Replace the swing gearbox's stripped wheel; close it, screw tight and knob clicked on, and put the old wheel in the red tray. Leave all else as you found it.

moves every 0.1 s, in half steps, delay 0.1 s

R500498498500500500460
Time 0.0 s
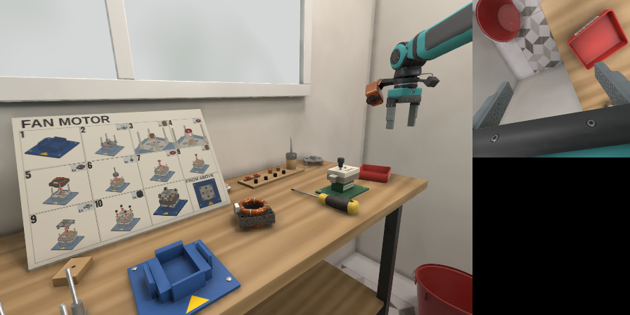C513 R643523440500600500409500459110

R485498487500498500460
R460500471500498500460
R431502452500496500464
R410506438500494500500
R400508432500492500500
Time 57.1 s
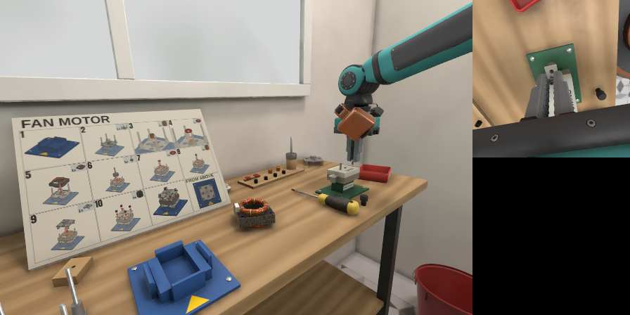C513 R587542409500600500556500417008

R409470448500516500500
R393490441500518502500
R389496439500518502500
R387498439500520502500
R388500437500520502500
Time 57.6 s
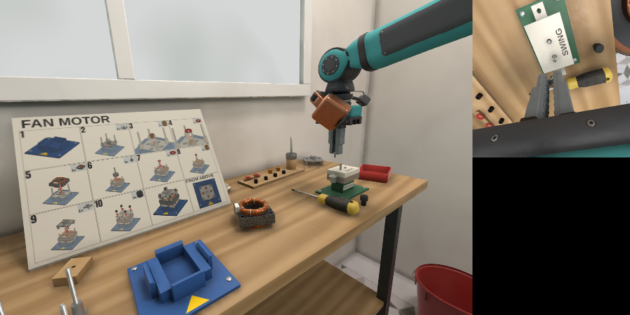C513 R567534399501600500545500411008

R387500439500520502500
R389500439500518502500
R389500439498518502500
R390500437498520502500
R389500439498520502500
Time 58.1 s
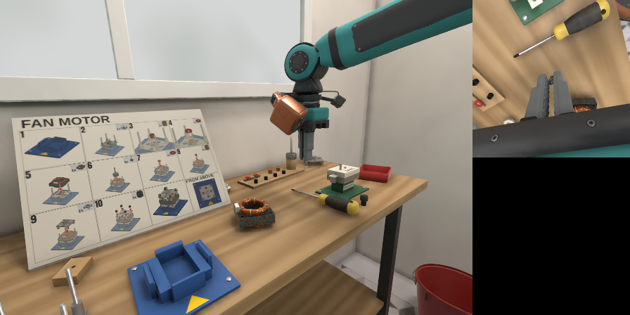C513 R541534385501600501531500405008

R389500439500520502500
R387498439500518502500
R389500439500520502500
R389500439500520502500
R389502439500520502500
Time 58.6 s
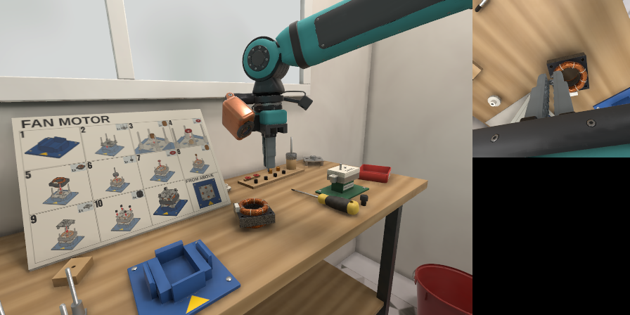C513 R515534372501600501516500401008

R389502439500518502500
R389504439498520502500
R389504439498520502500
R389506439500520502500
R389506441500518502500
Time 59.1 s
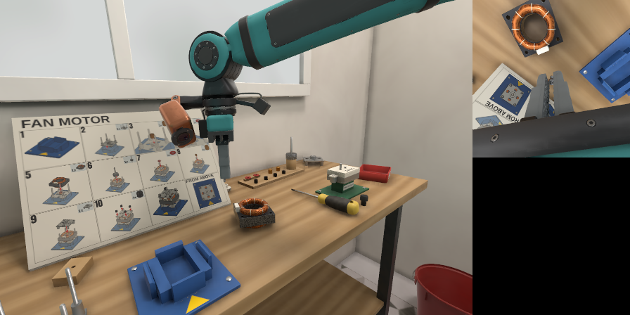C513 R490535358501600500500500400008

R391508441500520502500
R391508441498520502500
R391510439500520502500
R389510439500518502500
R389510439500518502500
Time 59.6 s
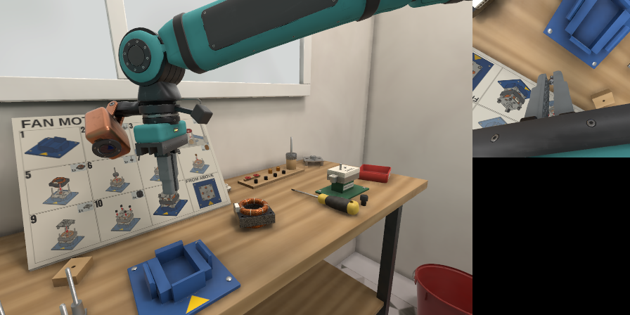C513 R464537345501600500485500401008

R391508439500518502500
R393510441500520500500
R397518444500518500500
R405530448498518502500
R432542462500512502500
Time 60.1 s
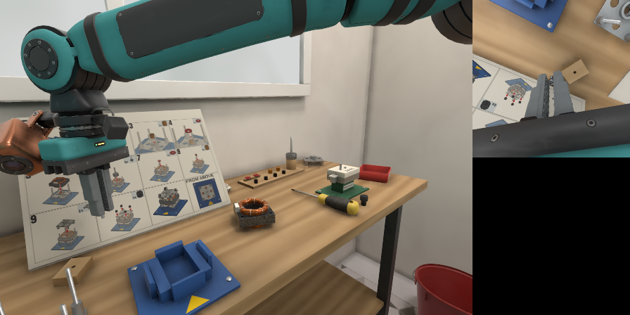C513 R438540331501600501470501405008

R461546476500508502500
R487532489
hold
R502500498
hold
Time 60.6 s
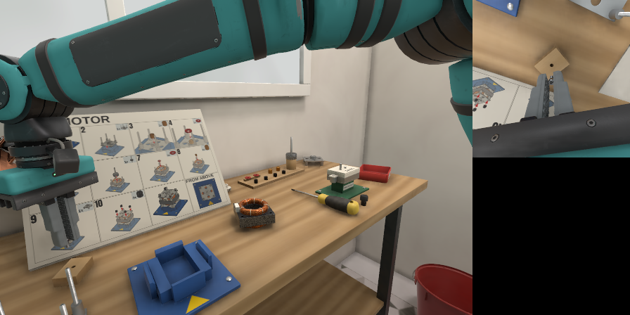C513 R429549326500600500464500407008

hold
R502518498
R504540498
R504552498
R504546498
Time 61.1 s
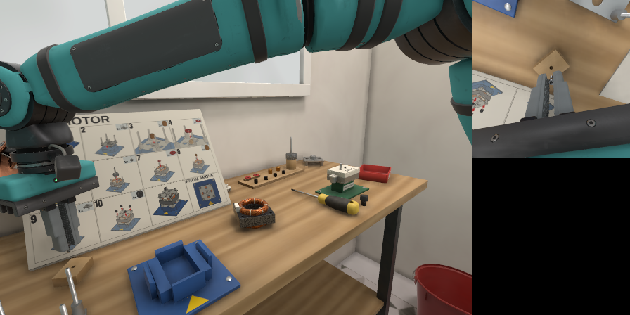C513 R429552326500600500464500407008

R502532498
R502524498
hold
R502504500
hold
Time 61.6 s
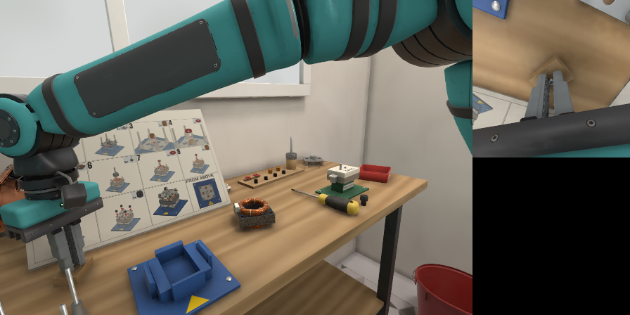C513 R429560326500600500464500407008

hold
hold
hold
R504496500
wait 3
R502496500500500500514
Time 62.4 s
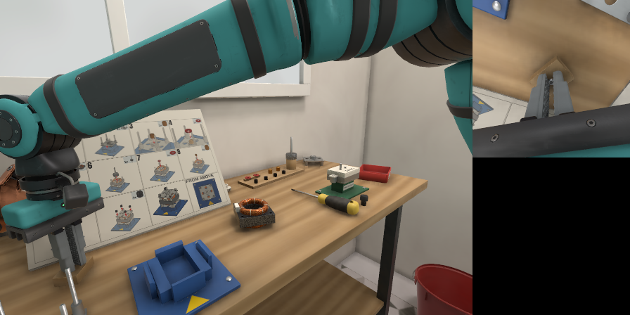C513 R429560326500600500464500407008

hold
hold
hold
R502492498
R504466498
R506434500
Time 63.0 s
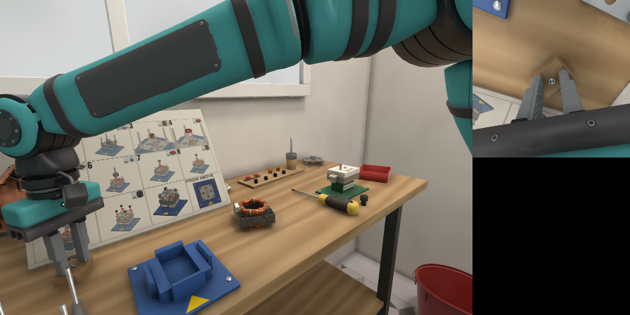C513 R429560326500600500464500407022

R518404507500498500500
R537394518500494500540
R568412534500488500540
R595440548500482500540
R611470557500478500523
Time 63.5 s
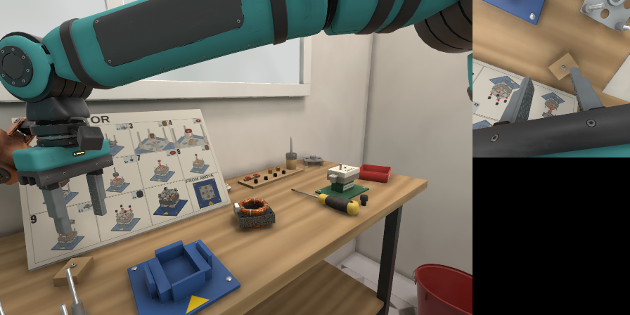C513 R437541330500600500469500405060

R617486559500478500500
R619496559500478500500
R621496559500478500500
R621496559500478500500
R620496561500478498500
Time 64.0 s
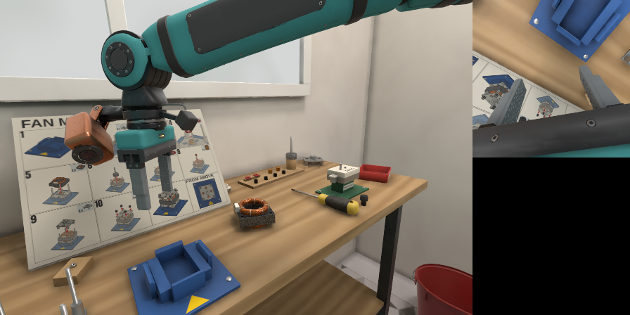C513 R464539344499600500486500401072

R618498561502478498500
R618496561502478500500
R618496561500478500500
R620496561500478500500
R620498561500480498500
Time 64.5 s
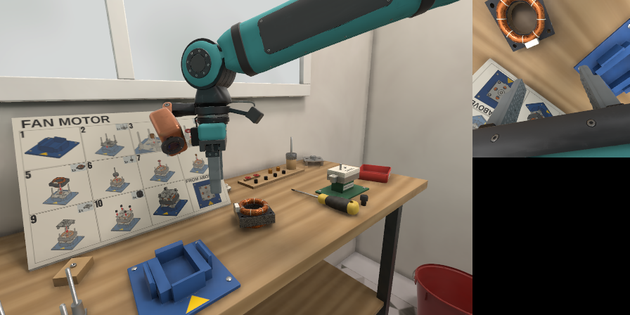C513 R491538358499600499504500400072

R621498559502480498500
R618496561502478498500
R618496561502478498500
R618496561500478498500
R620498561500478500500
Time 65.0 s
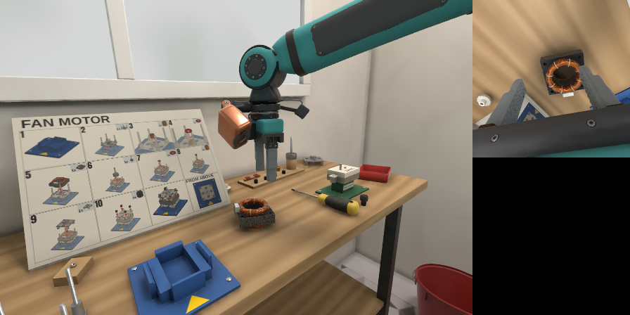C513 R518539372500600500521500402072

R620498561500478500500
R620496561502478498500
R618496561502478498500
R618496561502478498500
R618498563500478498500
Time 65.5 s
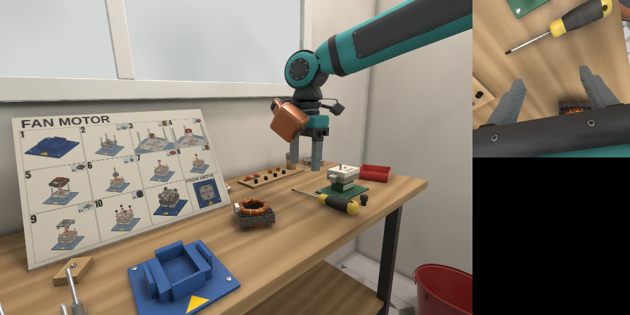C513 R545539386499600500538500408072

R620498563502478498500
R618498563502480498500
R615502559502480498500
R589518546500484498500
R560538532500490498500
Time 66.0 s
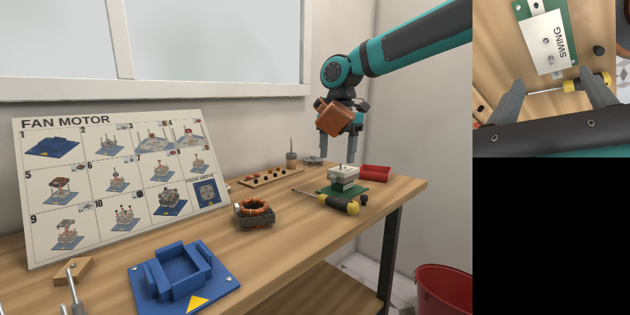C513 R572539399499600500554500416072

R529550516
R512550507502498498500
R504534500
hold
R500502498
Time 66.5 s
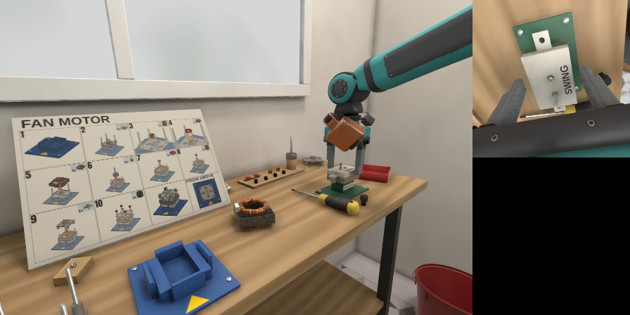C513 R577549403500600500557500418072

R500498498
R500498498500500500460
R500498498500500500460
R500498498500500500460
R500498498500500500490
R502498498500500500490
R502498498500500500490
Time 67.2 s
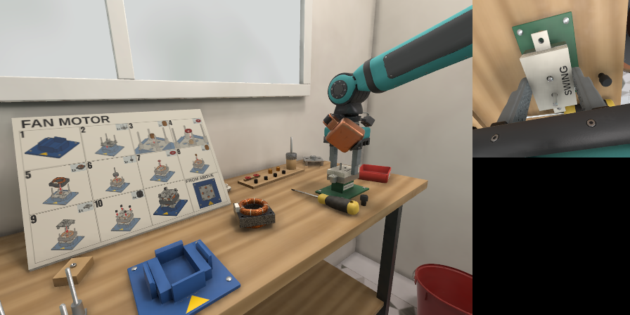C513 R577549402500600500556500417053

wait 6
R498498498
hold
hold
R500476498
R500454498
R500434498
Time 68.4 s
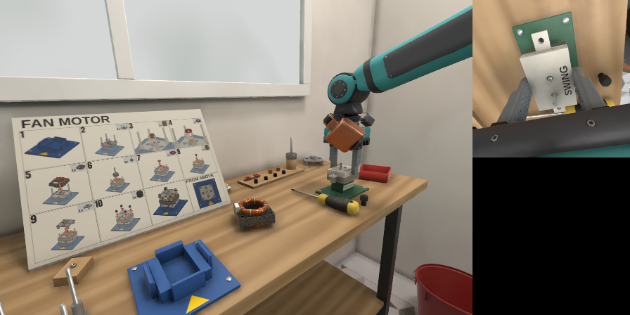C513 R577548402500600500557500417053

R498434506
R482450537
R463470574
R450498601
R450520603
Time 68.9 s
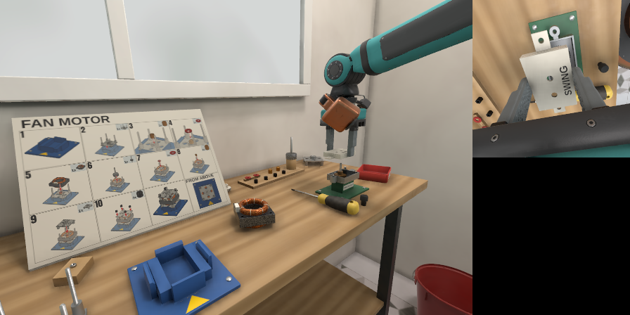C513 R574536408500600500557500418053

R461556580
R475586553
R488604525
R496604508
R500586500
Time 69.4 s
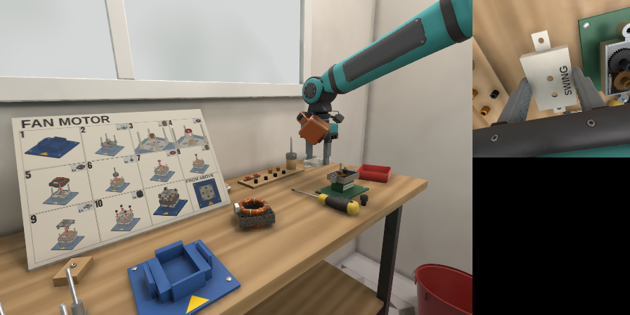C513 R566550425500600499556499417053

R502562498
R502532498
hold
hold
hold
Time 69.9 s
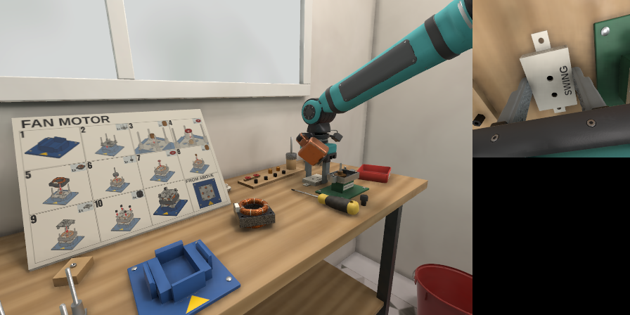C513 R566564426500600500556500417053

R500498498500500500515
hold
hold
hold
R502482498
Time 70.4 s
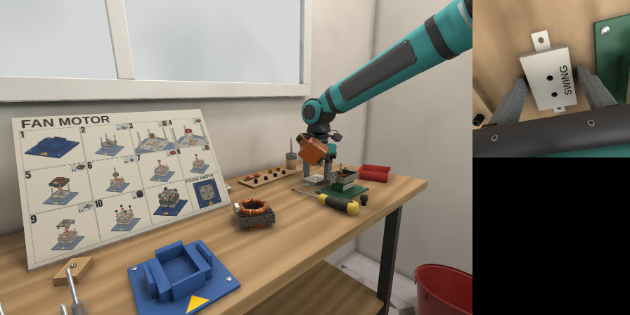C513 R566564425500600500556500417068

R502456498
R502422496
R503398490
R508392472500500500462
R517406443
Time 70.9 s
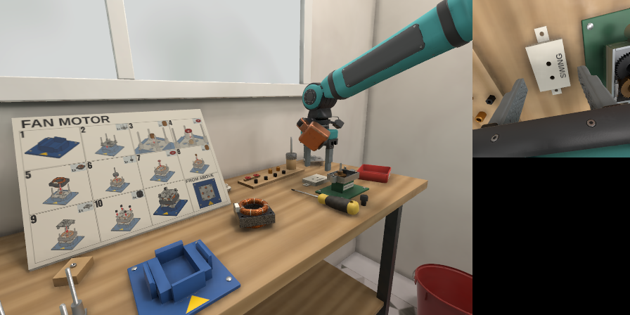C513 R566549425500600500556500417067

R527432415
R532462398
R532484400
R527496415
R519498443
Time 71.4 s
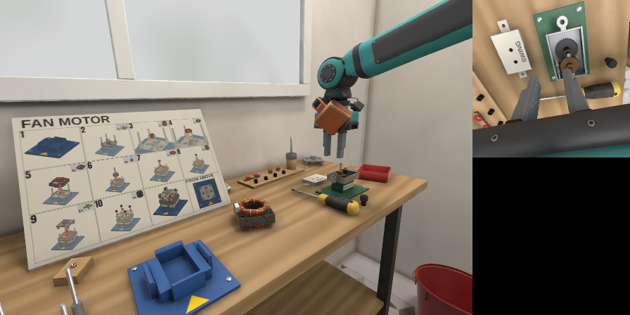C513 R572538405500600500557500418030

R510500471
R503498488500500500500
hold
hold
hold
R500522500
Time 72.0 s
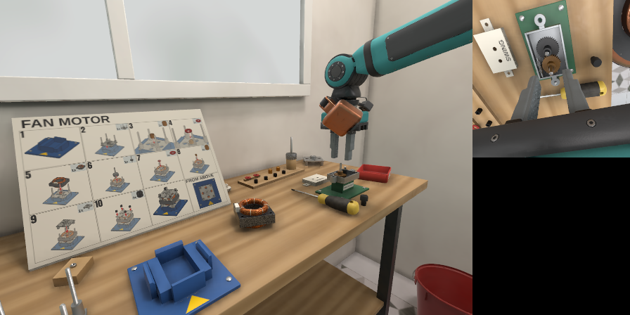C513 R573538400500600500556500417030

R502548500
R502562498
R502552498
R500532498
hold
